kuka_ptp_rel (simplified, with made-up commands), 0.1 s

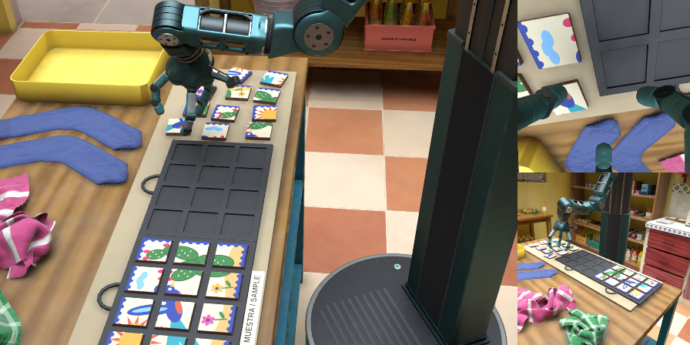R joints 20 26 74 -29 -112 -50, 493 -199 87, 25 -8 -97, 88 44 18, 77, tips 0 -49 153, 39 23 153, -39 23 153. Torso joints 811. Base. Camera 680 946 879, -22 -74 -64, -95 32 -3

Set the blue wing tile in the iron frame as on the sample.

PTP_REL {A1 2.50, A2 -0.49, A3 0.40, A4 -1.63, A5 1.24, A6 -4.54}
GRIP(65.8)
SET_thumb({thumb_x 0.0, thumb_y 6.6, thumb_z 0.0})
SET_index({index_x -7.1, index_y -3.8, index_z -2.0})
SET_middle({middle_x 7.1, middle_y -3.8, middle_z -2.0})
